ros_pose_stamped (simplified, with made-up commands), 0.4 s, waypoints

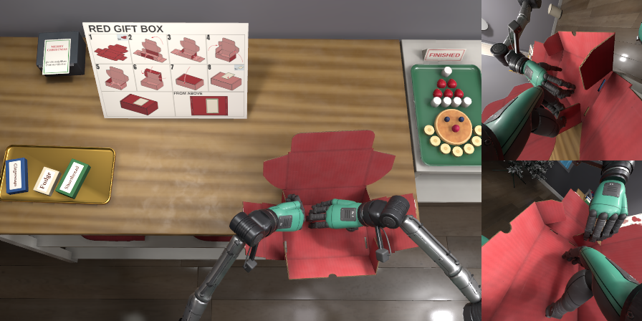R 493 -46 875, 3 2 -100, 14 99 2, 96, tips 13 -10 122, 21 106 124, 4 109 125, -12 107 122, -28 103 103. L 529 85 929, 54 -4 -84, 15 99 5, 0, tips 12 -43 122, 20 -57 126, 3 -53 125, -13 -49 122, -28 -50 109. Base. Camera 268 220 2164, 31 -2 -95, -4 -100 0
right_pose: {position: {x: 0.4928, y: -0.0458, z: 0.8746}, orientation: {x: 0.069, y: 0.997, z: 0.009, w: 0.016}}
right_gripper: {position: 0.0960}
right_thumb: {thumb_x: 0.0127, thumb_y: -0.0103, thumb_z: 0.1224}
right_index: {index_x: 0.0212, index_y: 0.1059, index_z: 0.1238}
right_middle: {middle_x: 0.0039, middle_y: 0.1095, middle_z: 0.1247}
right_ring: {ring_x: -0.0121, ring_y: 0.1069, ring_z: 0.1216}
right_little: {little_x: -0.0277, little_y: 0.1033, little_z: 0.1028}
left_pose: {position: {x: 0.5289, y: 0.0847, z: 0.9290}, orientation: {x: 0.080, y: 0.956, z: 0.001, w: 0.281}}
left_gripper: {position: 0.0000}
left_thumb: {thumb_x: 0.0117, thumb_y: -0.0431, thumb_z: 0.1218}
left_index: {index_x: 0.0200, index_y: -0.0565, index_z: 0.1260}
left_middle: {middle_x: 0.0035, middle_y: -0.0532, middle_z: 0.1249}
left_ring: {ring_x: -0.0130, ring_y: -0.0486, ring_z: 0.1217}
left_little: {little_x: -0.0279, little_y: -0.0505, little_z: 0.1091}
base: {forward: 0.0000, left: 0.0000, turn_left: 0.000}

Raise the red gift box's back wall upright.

right_pose: {position: {x: 0.4953, y: -0.0494, z: 0.8544}, orientation: {x: 0.073, y: 0.997, z: -0.009, w: 0.004}}
right_gripper: {position: 0.0875}
right_thumb: {thumb_x: 0.0191, thumb_y: -0.0082, thumb_z: 0.1235}
right_index: {index_x: 0.0211, index_y: 0.1066, index_z: 0.1236}
right_middle: {middle_x: 0.0019, middle_y: 0.0979, middle_z: 0.1277}
right_ring: {ring_x: -0.0124, ring_y: 0.1074, ring_z: 0.1215}
right_little: {little_x: -0.0280, little_y: 0.1045, little_z: 0.1017}
left_pose: {position: {x: 0.5244, y: 0.0883, z: 0.8968}, orientation: {x: 0.106, y: 0.975, z: 0.009, w: 0.194}}
left_gripper: {position: 0.0002}
left_thumb: {thumb_x: 0.0174, thumb_y: -0.0588, thumb_z: 0.1162}
left_index: {index_x: 0.0199, index_y: -0.0441, index_z: 0.1208}
left_middle: {middle_x: 0.0043, middle_y: -0.0462, middle_z: 0.1224}
left_ring: {ring_x: -0.0120, ring_y: -0.0455, ring_z: 0.1206}
left_little: {little_x: -0.0279, little_y: -0.0504, little_z: 0.1091}
base: {forward: -0.0003, left: 0.0000, turn_left: 0.000}
